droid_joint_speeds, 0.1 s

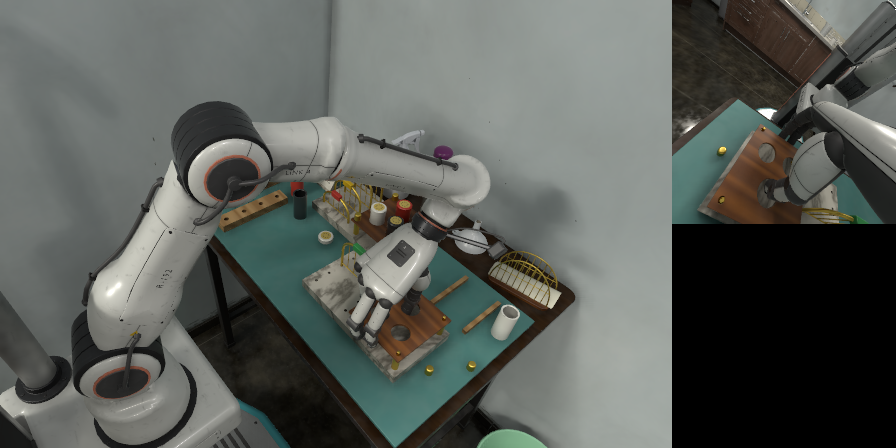R joints 17 27 91 -52 124 123, 473 -182 88, -2 1 -100, -100 4 2, 80, tips 22 16 177, 34 118 178, 9 117 178, -14 61 79, -31 59 72. Torso joints 362. Base. Camera 44 -465 808, 51 52 -69, 75 -66 5

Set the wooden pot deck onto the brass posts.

[0.00, -0.01, 0.00, -0.01, 0.01, -0.01, 0.42, 0.000, -0.041, 0.000, -0.002, 0.021, 0.000, 0.000, 0.021, 0.001, 0.000, 0.000, 0.000, 0.000, 0.000, 0.000, -0.001, 0.000, 0.000, 0.00]
